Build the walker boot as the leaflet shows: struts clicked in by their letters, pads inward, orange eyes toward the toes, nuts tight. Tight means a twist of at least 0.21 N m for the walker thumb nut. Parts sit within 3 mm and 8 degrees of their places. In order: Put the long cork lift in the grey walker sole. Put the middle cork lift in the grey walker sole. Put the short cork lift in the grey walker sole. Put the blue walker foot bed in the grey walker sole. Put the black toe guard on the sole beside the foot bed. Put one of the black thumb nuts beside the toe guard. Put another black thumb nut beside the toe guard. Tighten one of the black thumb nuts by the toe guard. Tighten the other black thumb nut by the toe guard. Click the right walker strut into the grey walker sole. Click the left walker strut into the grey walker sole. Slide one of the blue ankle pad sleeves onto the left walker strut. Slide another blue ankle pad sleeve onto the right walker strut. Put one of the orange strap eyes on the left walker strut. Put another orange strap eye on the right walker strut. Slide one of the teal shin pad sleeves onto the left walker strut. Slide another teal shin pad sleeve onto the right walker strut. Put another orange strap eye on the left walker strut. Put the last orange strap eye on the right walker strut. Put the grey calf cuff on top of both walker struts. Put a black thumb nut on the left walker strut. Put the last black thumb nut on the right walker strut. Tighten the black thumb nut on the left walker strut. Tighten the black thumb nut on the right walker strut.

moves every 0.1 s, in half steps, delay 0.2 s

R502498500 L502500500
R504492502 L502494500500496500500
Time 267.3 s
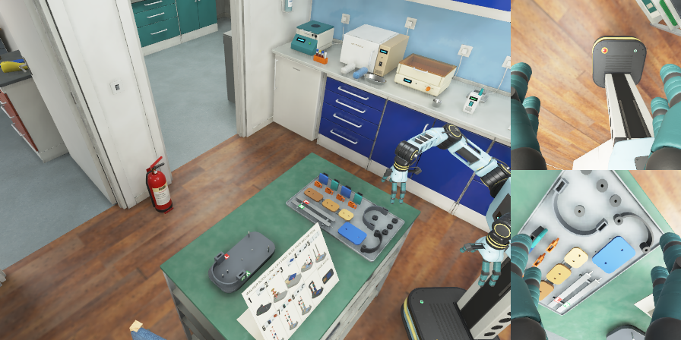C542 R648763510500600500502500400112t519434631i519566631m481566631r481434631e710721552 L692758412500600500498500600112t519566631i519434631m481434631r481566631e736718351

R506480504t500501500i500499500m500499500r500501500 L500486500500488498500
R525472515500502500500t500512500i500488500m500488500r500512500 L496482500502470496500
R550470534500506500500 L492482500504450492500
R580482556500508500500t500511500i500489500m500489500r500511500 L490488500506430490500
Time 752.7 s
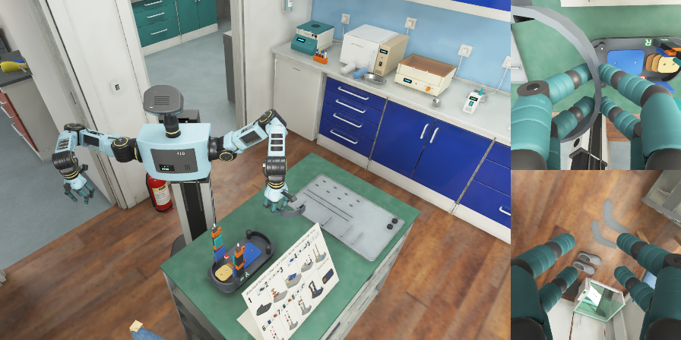C542 R305769503500600500597500476037t519473632i519527631m481527631r481473631e281733573 L516739461504600502430504429000t518508631i519491631m481492631r481508631e514693536

hold
hold
hold
hold
hold
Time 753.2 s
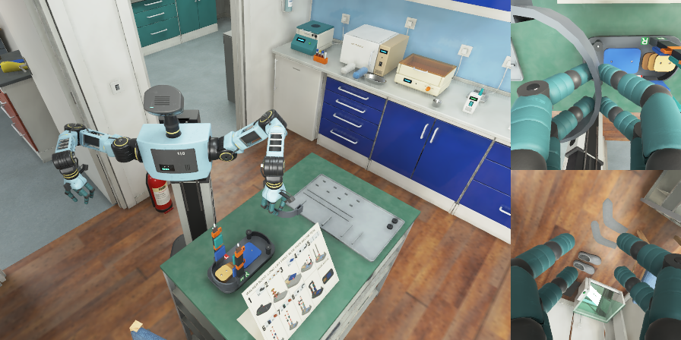C542 R305769503500600500597500476037t519473632i519527631m481527631r481473631e281733573 L515740461503600501430503429000t518508631i519491631m481492631r481508631e514694536

L502498504
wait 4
R500494502e500492500 L500494502e500494498
R500480502e500478500 L500480502e500480498
R500462502e500462498 L500462502e500464498
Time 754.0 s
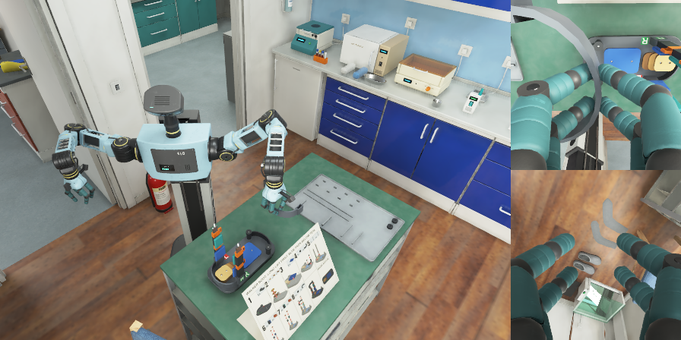C542 R305769503500600500597500476037t519473632i519527631m481527631r481473631e281733573 L515740461503600501430503429000t518508631i519491631m481492631r481508631e514694536

R500444502e498452496 L500444504e498450498
R500436502e498448496 L500434504e496444498
R500438502e498448496 L500438504e498444498
R500448504e500446500 L500446502e500446498
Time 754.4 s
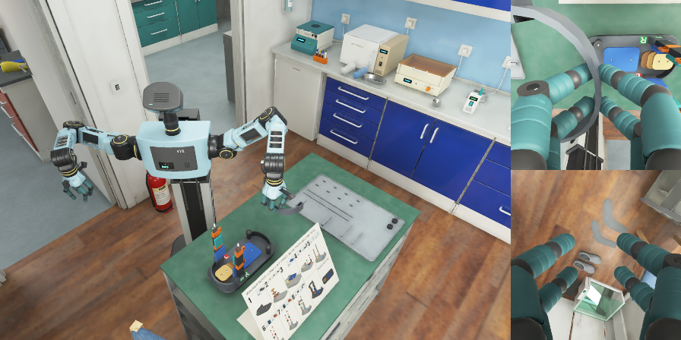C542 R305763502500600500597500476037t519473632i519527631m481527631r481473631e281727572 L515733461503600501430503429000t518508631i519491631m481492631r481508631e514687536

R500462504e502450504 L500462502e504454500
hold
hold
hold
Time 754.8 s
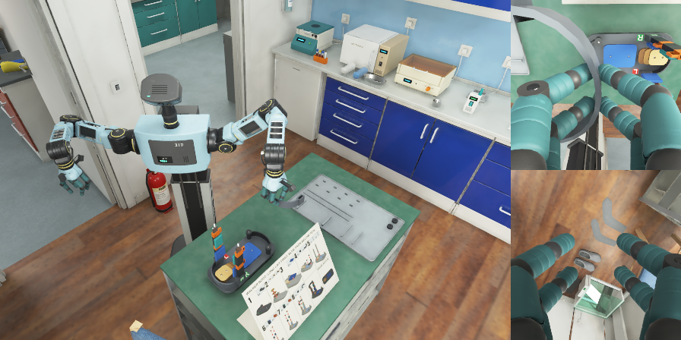C542 R305755503500600500597500476037t519473632i519527631m481527631r481473631e281720572 L515725461503600501430503429000t518508631i519491631m481492631r481508631e514680536

hold
L500498502
R500500502 B500500491
B500500475
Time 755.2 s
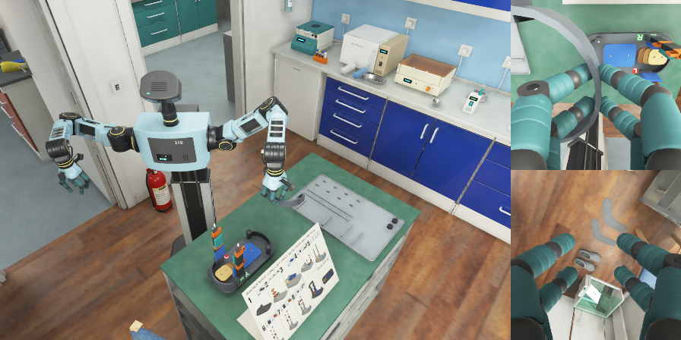C542 R305754503500600500597500476037t519473632i519527631m481527631r481473631e281718573 L515725461503600501430503429000t518508631i519491631m481492631r481508631e515679536

B500500456
B500500443
B500500436
B500500438
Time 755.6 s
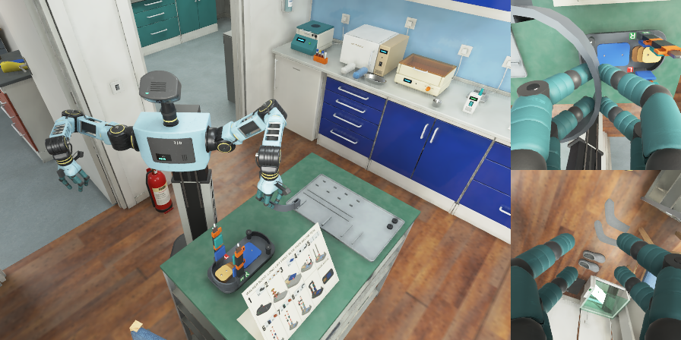C542 R302754509500600500595500470037t519473632i519527631m481527631r481473631e282718581 L509725454503600501426503433000t518508631i519491631m481492631r481508631e513679530

B500500447
B500500462
B500500481
hold
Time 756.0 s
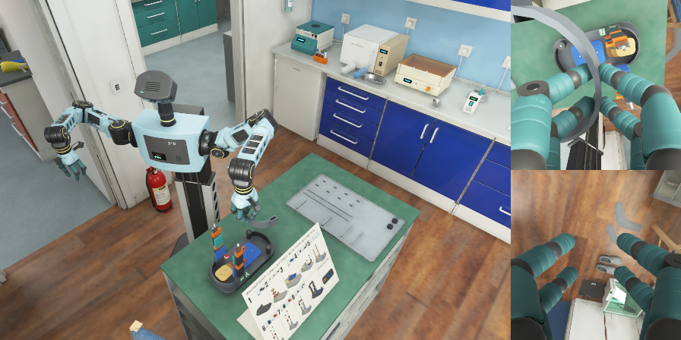C542 R292754529500600500588500453037t519473632i519527631m481527631r481473631e287718604 L485725437504600500415503448000t518508631i519492631m481492631r481508631e503679509

hold
hold
hold
hold
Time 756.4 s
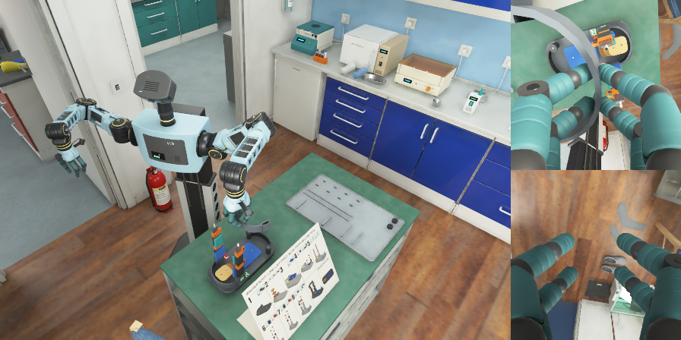C542 R292754531500600500587500451037t519473632i519527631m481527631r481473631e287718605 L483725435504600500414503450000t518508631i519492631m481492631r481508631e502679508

L494490502500498500500
L484486499500494500500
L460502496500488500500
L434528491500480500500
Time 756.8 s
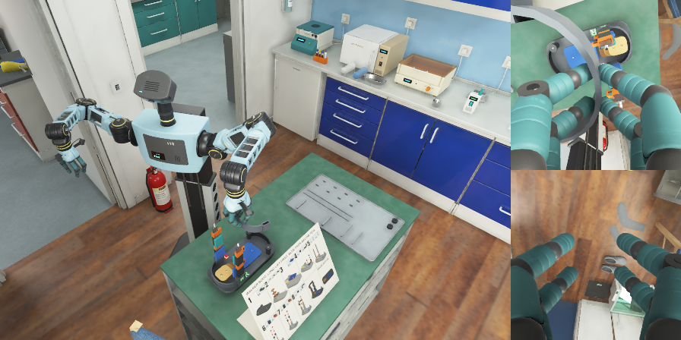C542 R292754531500600500587500451037t519473632i519527631m481527631r481473631e287718605 L483724435504600500414503449000t518508631i519491631m481492631r481508631e502678508

L410558488500472500500e476500465
L397574485498468500500e476512453
L401580485498470500500e480522449
L414580488498474502500e482526451
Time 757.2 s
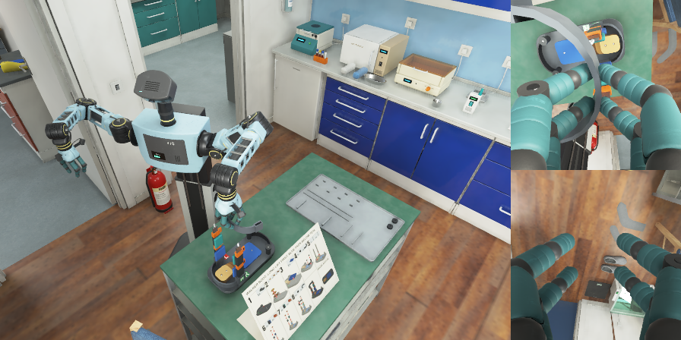C542 R292754531500600500587500451037t519473632i519527631m481527631r481473631e287718605 L472729434504600501420504440000t518508631i519492631m481492631r481508631e497677503

L440566493498482502500e494528462
L466552498498488502500
L486530501
hold
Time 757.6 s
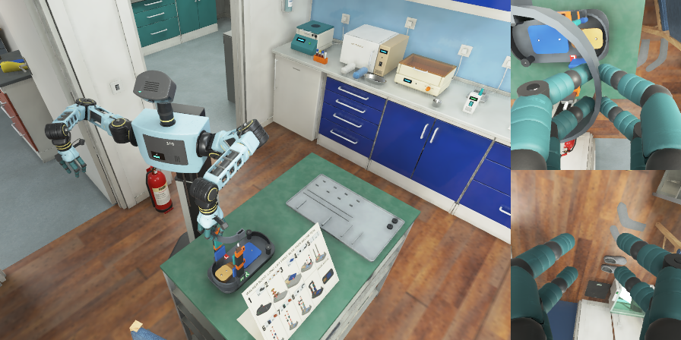C542 R292754531500600500587500451037t519473632i519527631m481527631r481473631e287718605 L459741431504600501429504429000t518508631i519492631m481492631r481508631e495681496

L502504502500500502500
L502500502
hold
hold
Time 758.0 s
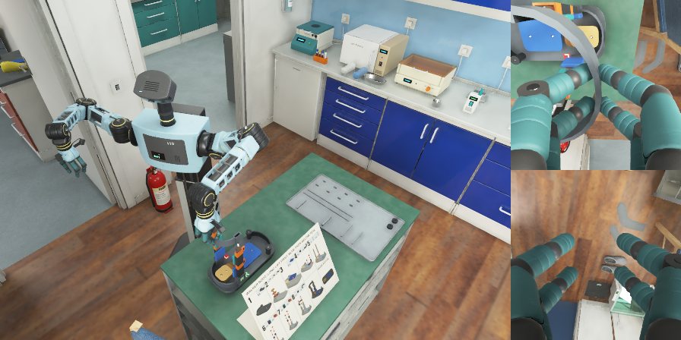C542 R292754531500600500587500451037t519473632i519527631m481527631r481473631e287718605 L457744431504600501431503428000t518508631i519492631m481492631r481508631e496682496

L502502502500500502500
L502504502
L502508502500498504500
L502510502
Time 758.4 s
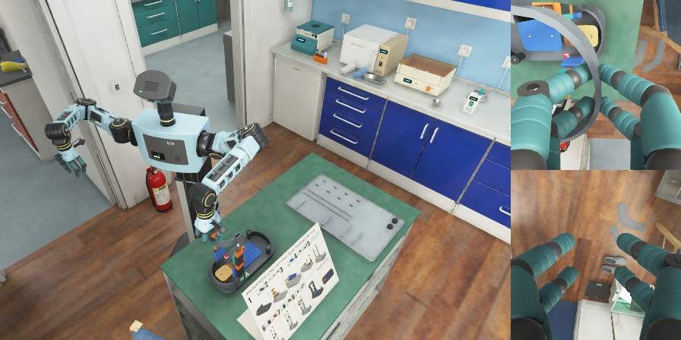C542 R292754531500600500587500451037t519473632i519527631m481527631r481473631e287718605 L457745431503600501430503428000t518508631i519492631m481492631r481508631e496682496

L500512502
L500516502
L500520502
L502524502
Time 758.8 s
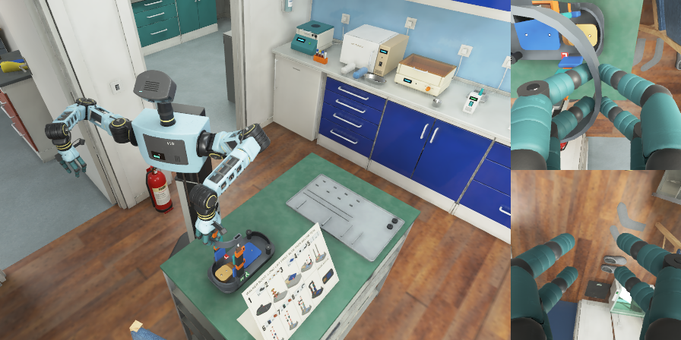C542 R292754531500600500587500451037t519473632i519527631m481527631r481473631e287718605 L457747431502600501431502428000t518508631i519492631m481492631r481508631e496683495

L502528502
L502528502
L502526502
L502520502
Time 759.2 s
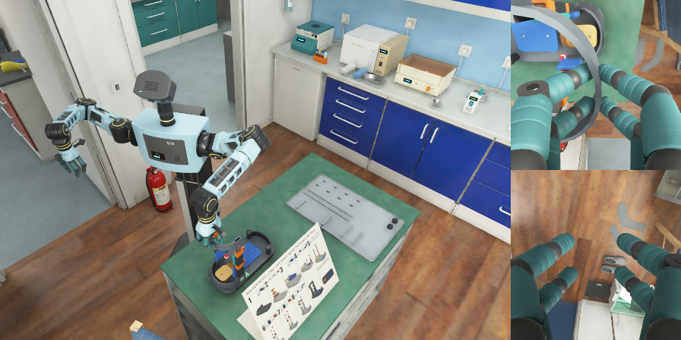C542 R292754531500600500587500451037t519473632i519527631m481527631r481473631e287718605 L457751431502600501431502428000t518508631i519492631m481492631r481508631e497684495

L500514502498500502500
hold
hold
hold
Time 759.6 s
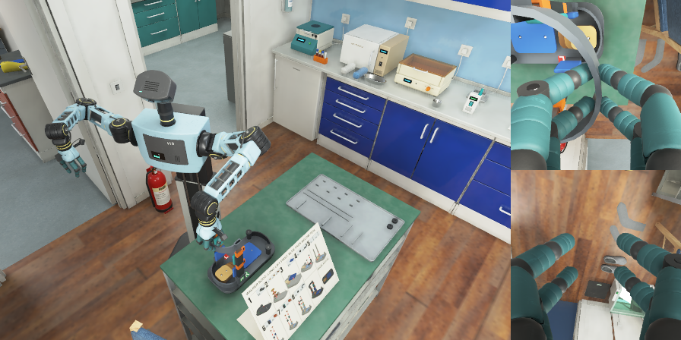C542 R292754531500600500587500451037t519473632i519527631m481527631r481473631e287718605 L457754431501600501431501428000t518508631i519492631m481492631r481508631e497685494

L502510502
L502520502
L502528502
L502530502t500484492i500529480m500527482r500474484
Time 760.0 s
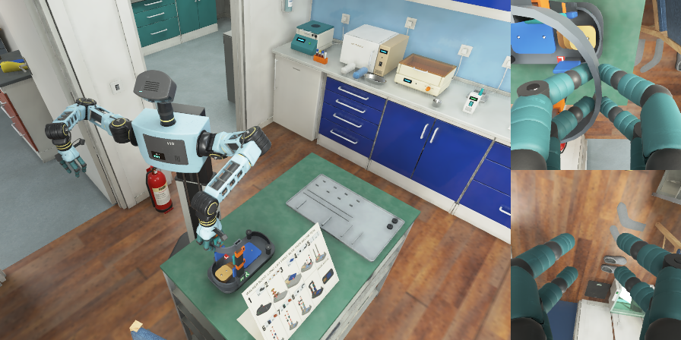C542 R292754531500600500587500451037t519473632i519527631m481527631r481473631e287718605 L457756431501600500431501428000t518508631i519492631m481492631r481508631e497685494

Lt500494498i500511495m500510496r500490496
L500510502500500500500t500501500i500499500m500499500r500501500
L500502504t500503500i500497500m500497500r500503500
Lt500505500i500495500m500495500r500505500
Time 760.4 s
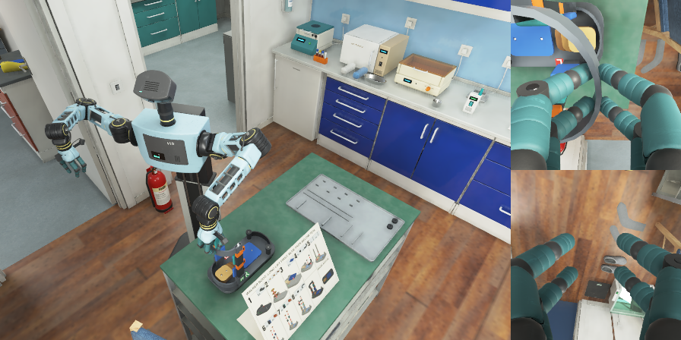C542 R292754531500600500587500451037t519473632i519527631m481527631r481473631e287718605 L458760431501600500431501428002t519509631i519491631m481491631r481509631e497686493

Lt500509499i500492499m500492499r500509499
Lt500508500m500493500r500508500
Lt500505500i500496500m500496500r500505500
Lt500501500
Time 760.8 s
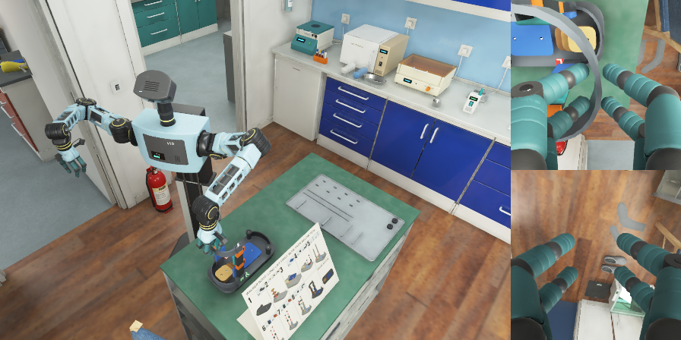C542 R292754531500600500587500451037t519473632i519527631m481527631r481473631e287718605 L457760431501600500431501428017t519517631i519483631m481484631r481516631e497686493

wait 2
L502488502
L502472502
L502444502
L502420502500502500500t500506500i500493500m500493500r500507500
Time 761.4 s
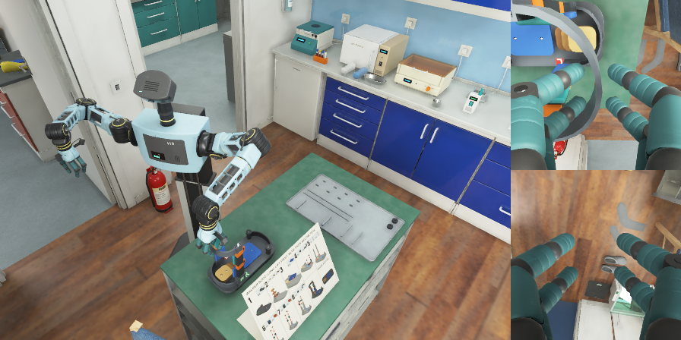C542 R292754531500600500587500451037t519473632i519527631m481527631r481473631e287718605 L457759431501600500431501428020t519518631i519482631m481482631r481518631e497686493

L510402506500512500500t500508500i500492500m500492500r500508500
L521398513500526500500
L539422522500548500500t500503500
L555454531502566500500e545522530
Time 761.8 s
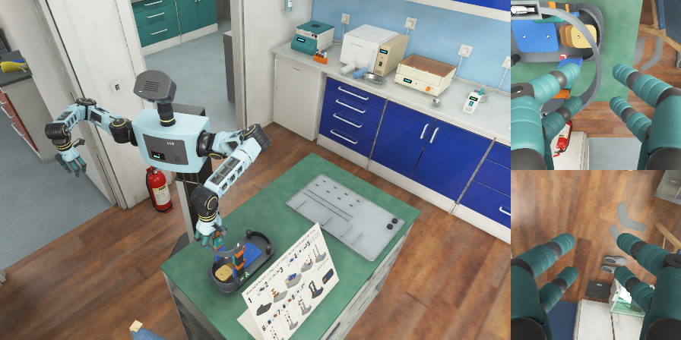C542 R292754531500600500587500451037t519473632i519527631m481527631r481473631e287718605 L458746431501600500429501430031t519524631i519477631m481477631r481523631e497683496

L564482535502578500500
L568496537502582500500
L568500537500584500500
L568502539500584500500
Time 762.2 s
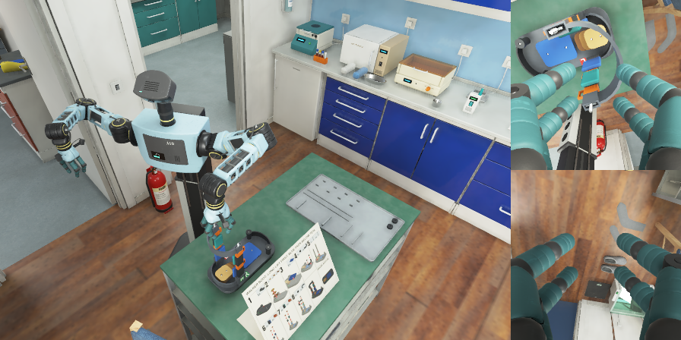C542 R292754531500600500587500451037t519473632i519527631m481527631r481473631e287718605 L466738436500600500409500459035t519526631i519474631m481474631r481526631e503685501

L566500539502584500500
L566500539502584498500
L562502537502580498500
L557502533500572498500
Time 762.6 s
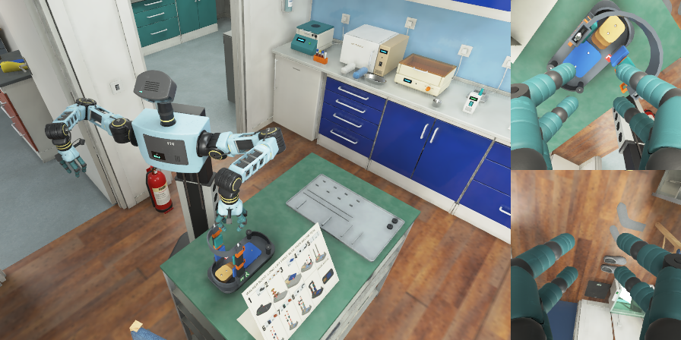C542 R292754531500600500587500451037t519473632i519527631m481527631r481473631e287718605 L477738442499600499400499505035t519526631i519474631m481474631r481526631e513694507

L545502526500556498500
L531502517502540498500
L518502511502522498500
L508500506
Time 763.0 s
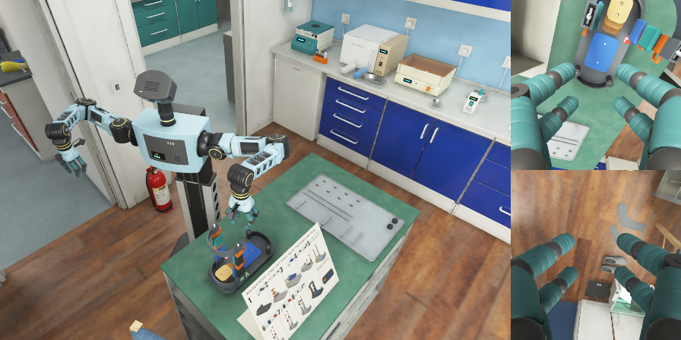C542 R292754531500600500587500451037t519473632i519527631m481527631r481473631e287718605 L486738446499600499409500542035t519526631i519474631m481474631r481526631e519705512

hold
hold
hold
B499500500
B496501499
